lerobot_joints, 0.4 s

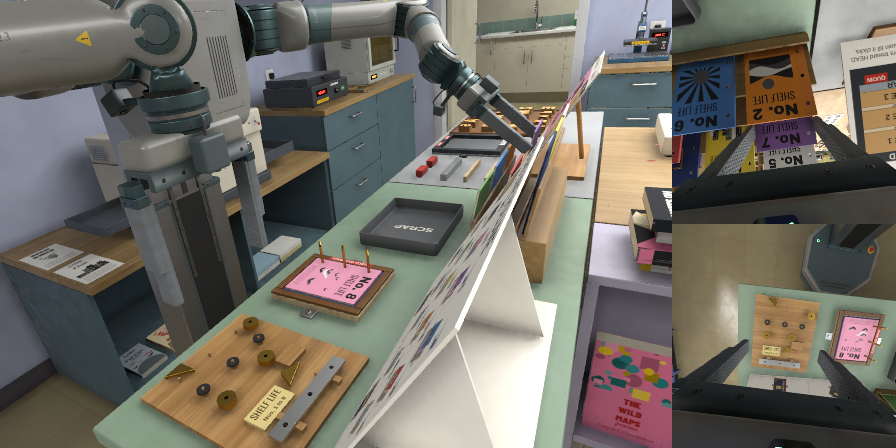R joints 91 66 -90 120 91 -90 53, 504 -370 186, 0 0 -100, 0 100 0, 128. L joints 90 57 -109 116 -151 59 -94, 720 328 160, 77 4 -64, -5 100 1, 107. Torso joints 783. Camera 891 -651 431, -53 73 -42, 83 54 -11
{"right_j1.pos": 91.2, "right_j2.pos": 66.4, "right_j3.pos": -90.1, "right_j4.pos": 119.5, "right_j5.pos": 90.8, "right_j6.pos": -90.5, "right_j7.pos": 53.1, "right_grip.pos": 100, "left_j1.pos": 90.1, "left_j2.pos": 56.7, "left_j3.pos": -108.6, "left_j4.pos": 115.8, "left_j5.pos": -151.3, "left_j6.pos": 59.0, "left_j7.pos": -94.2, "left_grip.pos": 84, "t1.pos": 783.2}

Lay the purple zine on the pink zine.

{"right_j1.pos": 91.1, "right_j2.pos": 66.5, "right_j3.pos": -90.3, "right_j4.pos": 119.6, "right_j5.pos": 90.6, "right_j6.pos": -90.2, "right_j7.pos": 53.1, "right_grip.pos": 100, "left_j1.pos": 99.1, "left_j2.pos": 56.7, "left_j3.pos": -107.1, "left_j4.pos": 115.6, "left_j5.pos": -139.9, "left_j6.pos": 61.0, "left_j7.pos": -101.0, "left_grip.pos": 76, "t1.pos": 785.4}
